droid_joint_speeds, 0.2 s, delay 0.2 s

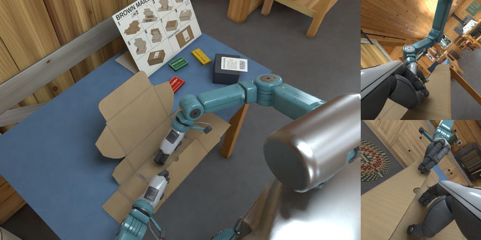R joints 73 26 -77 90 81 -56 -36, 497 -6 837, 12 1 -99, -1 100 1, 58, tips 13 11 124, 20 84 125, 4 84 125. L joints 84 58 -115 112 40 22 21, 429 84 871, 21 -64 -74, -22 70 -68, 0, tips 12 -46 118, 20 -40 121, 8 -51 125. Torso joints 260. Base. Camera 151 387 1823, 35 -45 -82, -77 -64 3

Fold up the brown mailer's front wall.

[0.00, 0.00, 0.00, 0.00, 0.00, 0.00, 0.00, 0.39, 0.000, 0.000, 0.000, 0.000, 0.000, 0.000, 0.000, 0.000, 0.000, 0.00, 0.00, 0.00, 0.00, 0.00, -0.01, 0.00, 1.00, -0.010, 0.070, 0.025, 0.013, -0.048, 0.022, -0.002, -0.025, 0.012, 0.000, 0.000, 0.000, 0.00]
